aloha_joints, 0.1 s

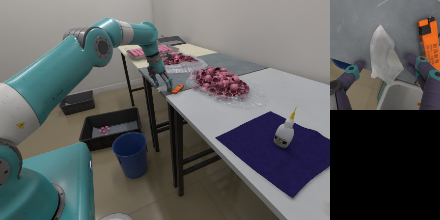R joints -42 63 38 -30 79 89, 521 373 755, 25 6 -97, 38 -92 4, 63, tips 0 -39 122, 10 37 123, -10 40 123. Torso joints 373. Camera 278 -259 1059, 30 78 -54, 91 -40 -7
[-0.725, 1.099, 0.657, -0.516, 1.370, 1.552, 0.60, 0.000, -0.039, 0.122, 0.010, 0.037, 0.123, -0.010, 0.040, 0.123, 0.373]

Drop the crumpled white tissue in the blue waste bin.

[-0.728, 1.103, 0.664, -0.523, 1.358, 1.562, 0.31, 0.000, -0.019, 0.119, 0.010, 0.025, 0.122, -0.010, 0.025, 0.122, 0.373]
